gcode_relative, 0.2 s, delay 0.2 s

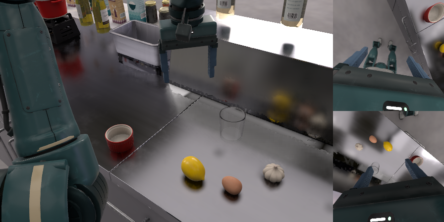R 362 -440 339, 0 0 -100, -2 100 0, 90. L 353 -3 303, 0 0 -100, 0 -100 0, 110. Camera -226 -360 689, 80 -3 -60, -9 -99 -7

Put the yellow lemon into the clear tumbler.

T1 G91 G1 X0.4 Y-1.3 Z-46.8 A0.0 B0.0 C6.1 S78.0
